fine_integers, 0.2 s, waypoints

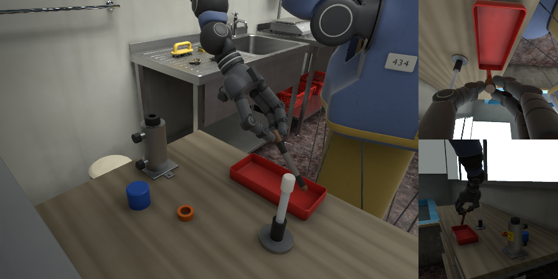R 451 -315 165, 23 67 -70, -95 33 1, 11, tips 0 -17 176, 15 17 177, -15 16 177. Base. Camera 1025 -231 474, -79 -34 -51, -41 91 2
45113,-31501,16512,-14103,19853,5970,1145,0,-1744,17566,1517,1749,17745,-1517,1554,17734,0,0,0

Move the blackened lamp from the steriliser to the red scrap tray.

44571,-31809,11853,-14048,19900,5946,0,0,-1120,17351,1517,1184,17584,-1517,1055,17537,1,-14,-1
